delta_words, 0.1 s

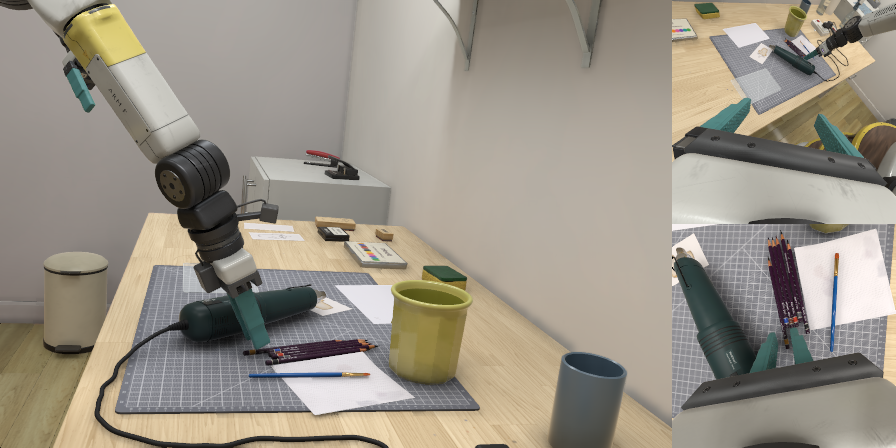R -84 365 897, 36 91 20, 48 0 -88, 24. L -455 86 1344, 55 67 -50, -55 -17 -82, 110. Camera 400, 2 20 98, 100 -10 0

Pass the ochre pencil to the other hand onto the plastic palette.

R down 5 near 1 L right 0 tipaway 0
